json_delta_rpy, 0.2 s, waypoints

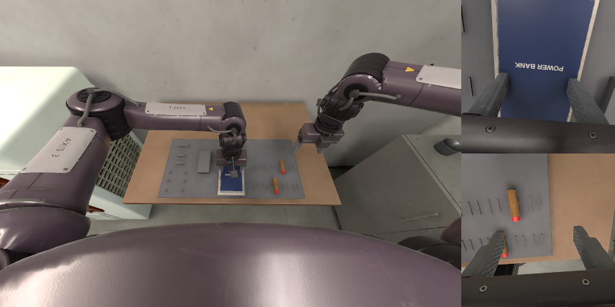R 425 -280 159, 0 0 -100, -1 -100 0, 80. L 405 -4 43, 0 0 -100, 1 100 0, 68. Base. Head 0 58. Camera 119 -1 627, 53 0 -85, 0 -100 0

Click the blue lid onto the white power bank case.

{"right": {"position": {"x": 1.6, "y": -0.3, "z": 0.1}, "rotation": {"roll": 0.0, "pitch": 0.1, "yaw": 0.0}}, "left": {"position": {"x": -0.8, "y": 0.2, "z": -7.6}, "rotation": {"roll": 0.0, "pitch": 0.4, "yaw": 0.0}}, "base": {"forward": 0.0, "left": -0.1, "turn_left": 0.0}}
